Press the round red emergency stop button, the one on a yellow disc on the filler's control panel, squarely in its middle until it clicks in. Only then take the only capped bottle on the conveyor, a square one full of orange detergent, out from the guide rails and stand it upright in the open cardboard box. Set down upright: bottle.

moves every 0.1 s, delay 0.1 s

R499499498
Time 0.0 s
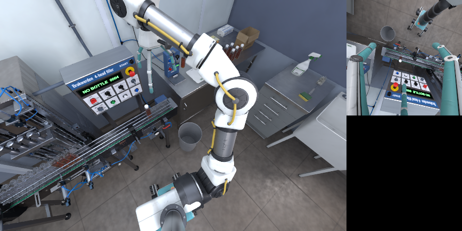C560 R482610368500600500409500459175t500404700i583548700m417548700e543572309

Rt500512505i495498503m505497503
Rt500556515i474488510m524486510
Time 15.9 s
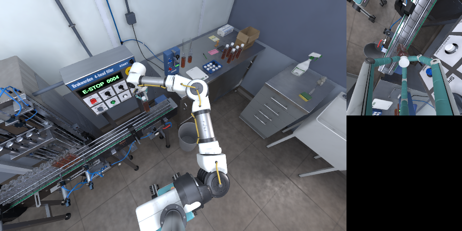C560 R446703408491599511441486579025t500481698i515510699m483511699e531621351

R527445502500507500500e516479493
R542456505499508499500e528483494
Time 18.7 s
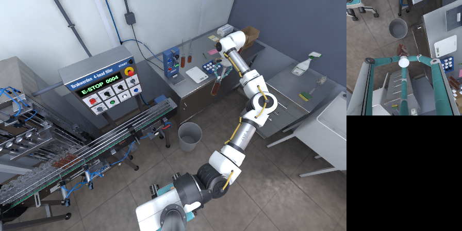C560 R587677433502599510526490596025t500481698i515509699m483510699e597625335

R517497500
Rt500528490i467477482
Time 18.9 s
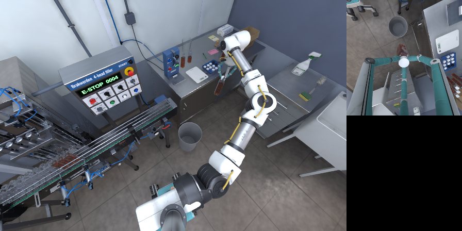C560 R593677434503599510529490595025t500481698i515509699m483510699e597625335

hold
hold
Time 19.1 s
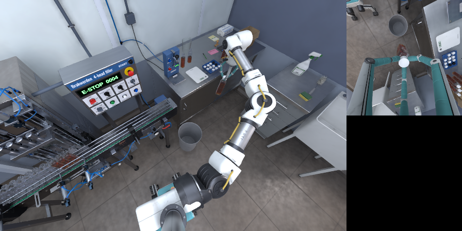C560 R595677434503599510530490595025t500480698i515509698m483510699e596625335

hold
hold
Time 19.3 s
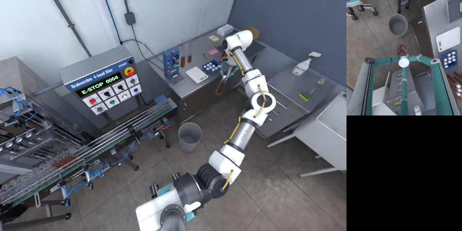C560 R595677434503599510529490595025t500480698i515509698m483510699e596625335

hold
R498497496
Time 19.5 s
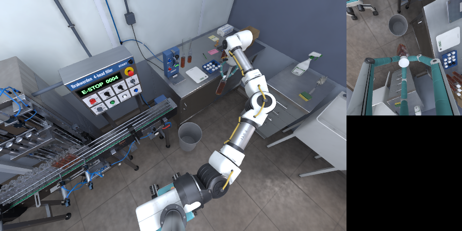C560 R595677434503599510529490595025t500480698i515509698m483510699e596625335

hold
hold
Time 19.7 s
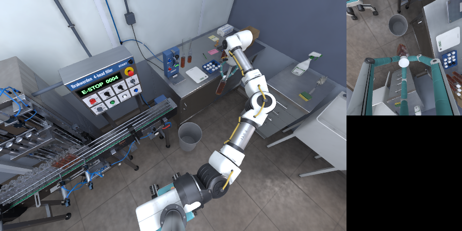C560 R595677434504599510529489595025t500480698i515509698m483510699e596625335

R499498497
hold
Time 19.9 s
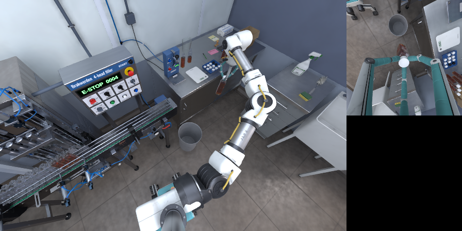C560 R595677434504599510529489595025t500480698i515509698m483510699e597625335

hold
B500499500
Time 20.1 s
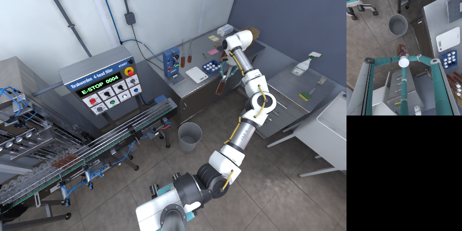C560 R595677434504599510529489595025t500480698i515509698m483510699e597625335

B500497500
B500493501
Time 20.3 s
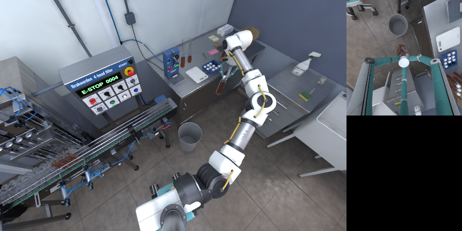C560 R595677434504599510529489595025t500480698i515509698m483510699e597625335

B501488502
B501484502
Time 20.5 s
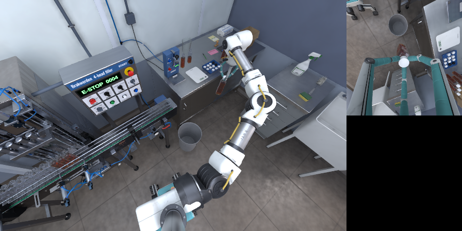C560 R595677434504599510529489595025t500480698i515509698m483510699e598625336

R502500499500500501500 B501481503
B502478503
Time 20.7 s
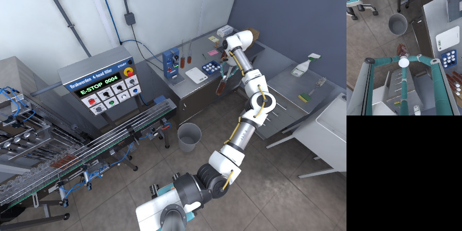C560 R596677434504599510529489595025t500480698i515509698m483510699e598625336

B502474504
Ri468477482m535476481 B502470504
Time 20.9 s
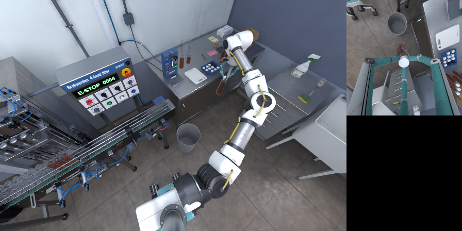C560 R596677434503599510529490595025t500480698i515509698m483510699e598625336

B502467505
B502464505
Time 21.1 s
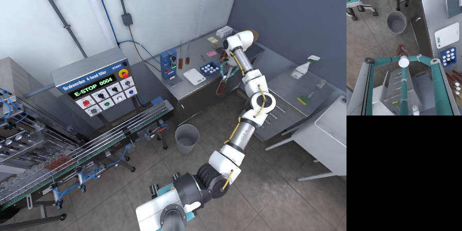C560 R596677434503599510529490595025t500480698i515509698m483510699e598625336

B503461506
B503458506
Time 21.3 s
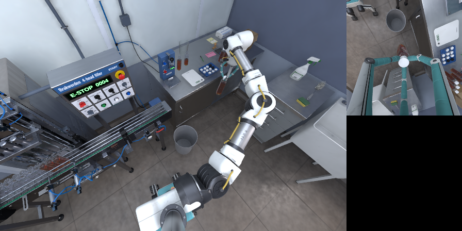C560 R596677434503599510529490595025t500480698i516508698m483510698e598625336

B503455506
B503452507
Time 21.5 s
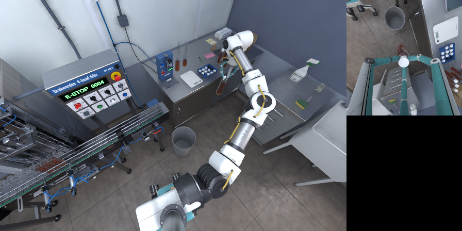C560 R596677434503599510529490595025t500480698i516508698m483510698e598625336

B504450507
B504447508
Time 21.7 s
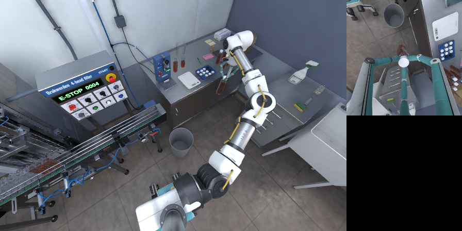C560 R596677434503599510529490595025t500480698i516508698m483510698e598625336

B504445508
B504443508
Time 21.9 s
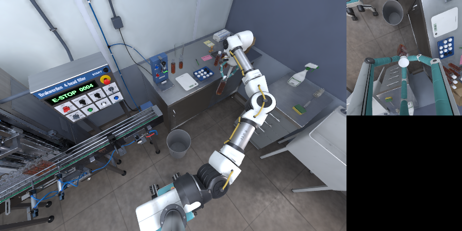C560 R596677434503599510529490595025t500480698i516508698m483510698e598625336

B504442508
B504440509
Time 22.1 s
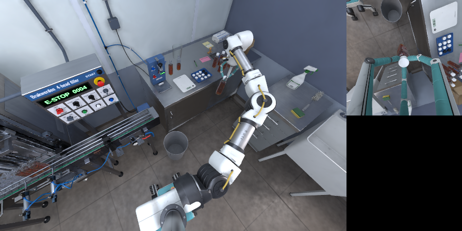C560 R596677434503599510529490595025t500480698i516508698m483510698e598625336

Ri468478483m534476482 B504439509
B504437509
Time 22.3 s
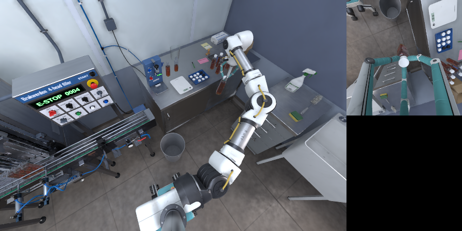C560 R596677434503599510529490595025t500480698i516508698m483510698e598625336

B504436509
B505436509
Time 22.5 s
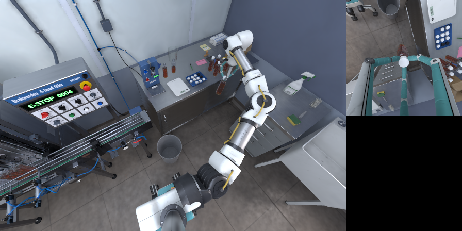C560 R596677434503599510529490595025t500480698i516508698m483509698e598625336

B505436509
B505435509
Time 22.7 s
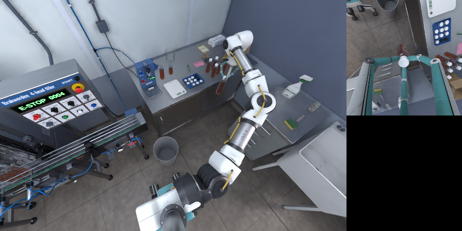C560 R595677434503599510529490595025t500480698i516508698m483509698e597625336

B504435509
B505436509
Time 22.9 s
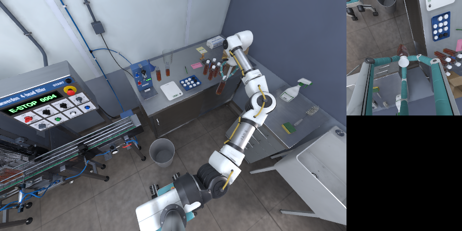C560 R595677434503599510529490595025t500480698i516508698m483509698e597625335

B505437509
B505437509
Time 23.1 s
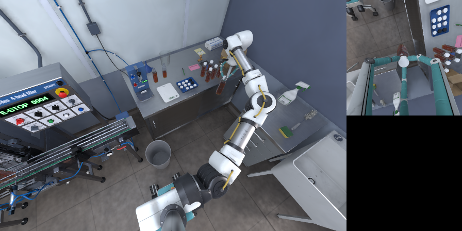C560 R595677434503599510529490595025t500480698i516508698m483509698e597625335

B504438509
Rm533475482 B504439509
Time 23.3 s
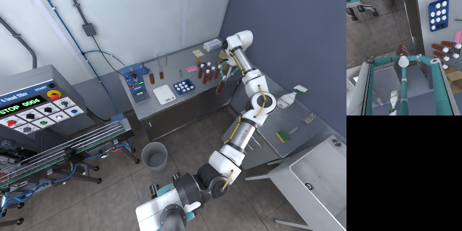C560 R595677434503599510529490595025t500480698i516508698m483509698e597625335

B504440509
B504442509
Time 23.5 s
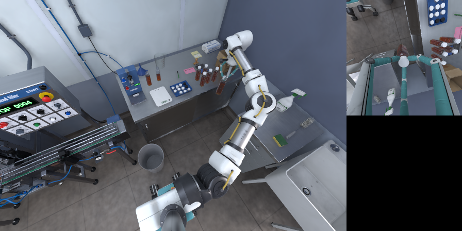C560 R595677434503599510529490595025t500480698i515508698m483509698e597625335

B504444508
B504446507
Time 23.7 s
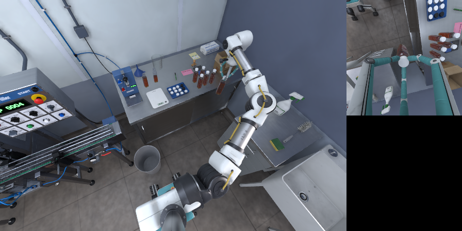C560 R595677434503599510529490595025t500480699i515508698m483509698e597625335

B504448507
B503450507
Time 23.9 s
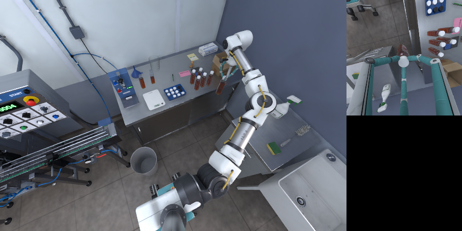C560 R595677434503599510529490595025t500480699i515508698m483509698e596625335

B503453507
B503456507
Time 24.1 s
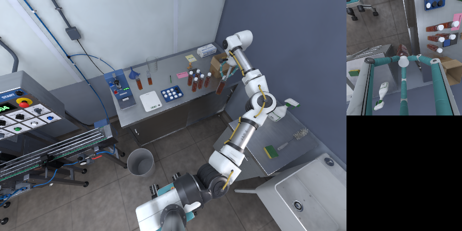C560 R594677434503599510529490595025t500480699i515508698m483509698e596625335

B503459506
R497497497 B502462505
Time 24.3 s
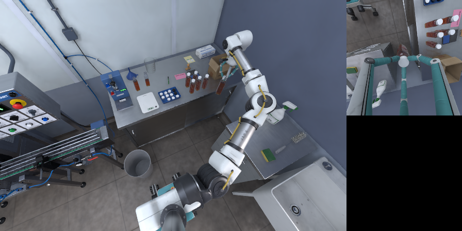C560 R594677434503599510529490595025t500480699i515508698m483509698e596625335

B502465505
B502468505
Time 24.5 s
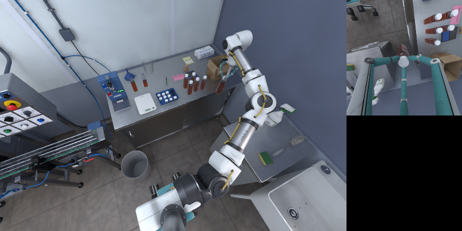C560 R594677433503599510529490595025t500480699i515508698m483509698e596625334

B502471504
B502475503
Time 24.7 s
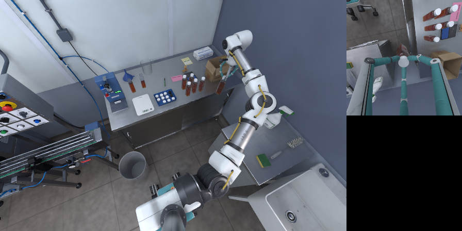C560 R594677434503599510529490595025t500480699i515508698m483509698e596625335

B502479503
B501483503
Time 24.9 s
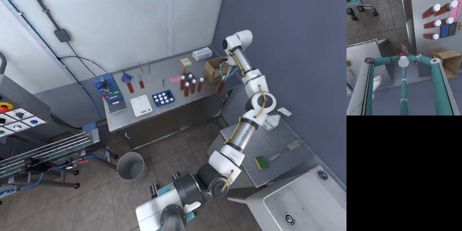C560 R594677433503599510529490595025t500480699i515508698m483509698e596625334

B501486502
B501490501
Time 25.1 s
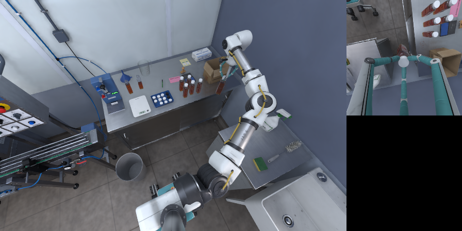C560 R594677433503599510529490595025t500480699i515508698m483509698e596625334

B500494501
B500497501
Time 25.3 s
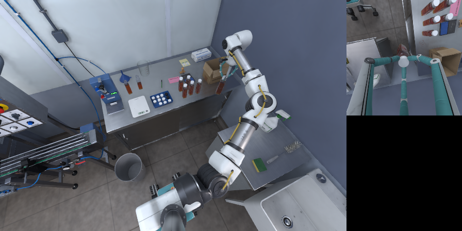C560 R594677433503599510529490595025t500480699i515508698m483509698e596625334

B504497500
B511493500
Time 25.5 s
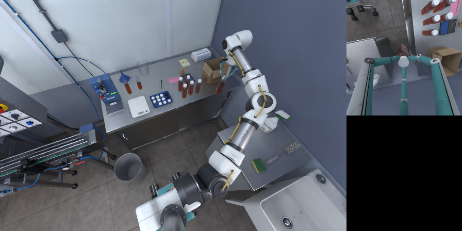C560 R594677433503599510529490595025t500480699i515508698m483509698e596625334

B520487500
Ri469477484m534476482 B528481500
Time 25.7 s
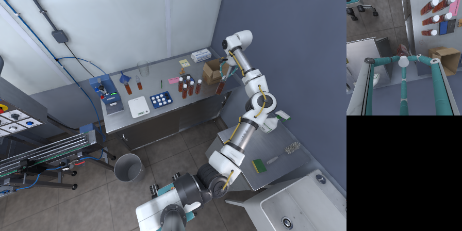C560 R594676434503599510529489595025t500480699i515508698m483509698e597625337

B534476500
B540472500
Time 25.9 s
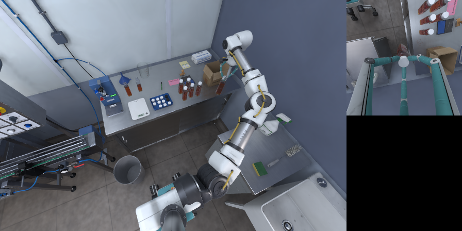C559 R596676435503599510529489595025t500480699i515508698m483509698e599625338

B546469500
B551466499
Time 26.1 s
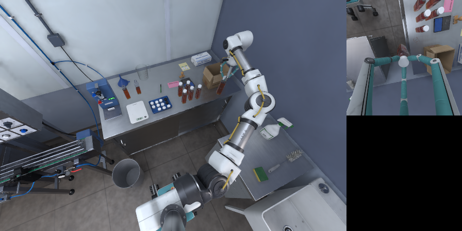C560 R596677435503599510529490595025t500480699i516508698m483509698e598625337

B554464499
B556463500
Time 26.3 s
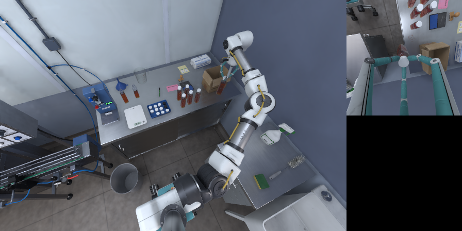C560 R596677435503599510529490595025t500480699i516508698m483509698e597625337

B558462500
B558462500
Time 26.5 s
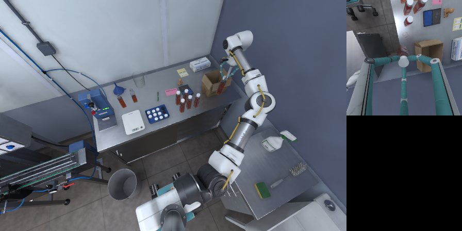C560 R595677434503599510529490595025t500480699i516508698m483509698e597625336

B556463500
B553464500
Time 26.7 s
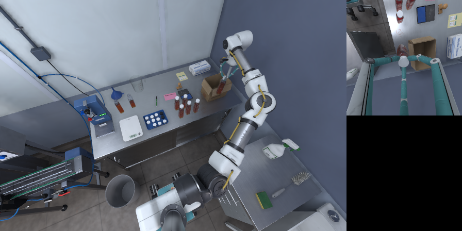C560 R595677434503599510529490595025t500480699i516508698m483509698e597625335

B549467500
B545470500
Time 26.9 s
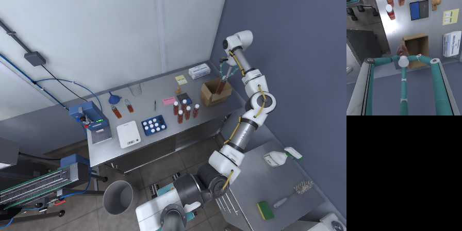C560 R595677434503599510529490595025t500480699i516508698m483509698e597625335

B539474500
B533478500
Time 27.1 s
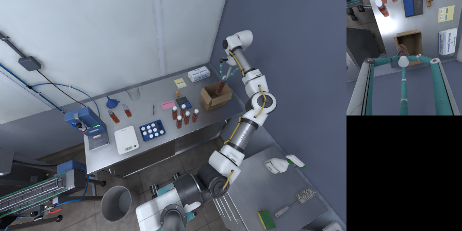C560 R594678433503599510530490595025t500480699i516508698m483509698e596625334

B525483500
B518488500
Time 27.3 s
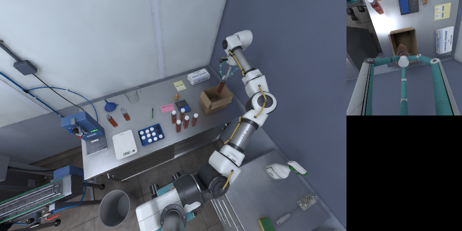C560 R594678433503599510529490595025t500480699i516508698m483509698e596625333

B510493500
hold
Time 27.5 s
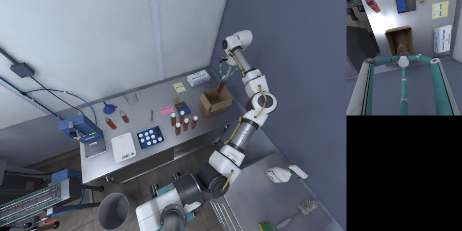C560 R593677433503599510529490595025t500480699i516508698m483509698e596625333

hold
R498497495
